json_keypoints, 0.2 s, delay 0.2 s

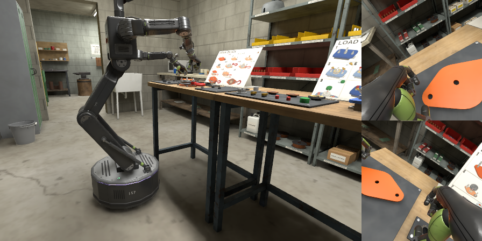R 588 37 964, -5 17 -98, 97 23 -1, 30, tips 16 16 107, 16 78 108, 6 43 74, -10 40 66, -22 39 59. L 603 300 910, 2 -21 -98, -99 -13 1, 30, tips 16 -15 107, 16 -78 108, 6 -43 74, -10 -40 66, -21 -39 60. Base. Camera -161 -1466 996, 38 89 -26, 92 -39 1
{"right": {"points": [594.5, 16.0, 1081.5, 563.7, 31.2, 963.9, 612.5, 42.8, 963.3], "thumb": [15.8, 15.6, 107.0], "index": [15.9, 78.0, 107.8], "middle": [6.1, 43.5, 74.4], "ring": [-10.0, 40.3, 66.2], "little": [-21.7, 39.3, 59.5]}, "left": {"points": [600.5, 324.8, 1027.7, 578.0, 296.5, 910.5, 628.1, 303.0, 910.2], "thumb": [15.9, -15.3, 107.3], "index": [15.9, -78.0, 107.6], "middle": [5.8, -43.4, 74.3], "ring": [-9.7, -40.0, 66.0], "little": [-21.2, -39.3, 59.7]}, "base": [0.0, 0.0, 0.000]}

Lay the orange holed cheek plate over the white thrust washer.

{"right": {"points": [631.6, 92.3, 1062.6, 602.4, 111.4, 945.0, 651.8, 119.8, 944.8], "thumb": [15.7, 15.7, 106.8], "index": [15.7, 78.1, 107.7], "middle": [6.1, 43.4, 74.9], "ring": [-10.0, 40.3, 65.6], "little": [-21.5, 39.0, 59.1]}, "left": {"points": [599.8, 325.5, 1026.3, 577.5, 297.4, 909.0, 627.8, 303.9, 908.9], "thumb": [15.9, -15.0, 107.2], "index": [15.5, -78.1, 107.5], "middle": [5.8, -43.5, 74.5], "ring": [-9.8, -39.9, 66.5], "little": [-20.6, -39.5, 60.0]}, "base": [0.1, -0.2, 0.000]}
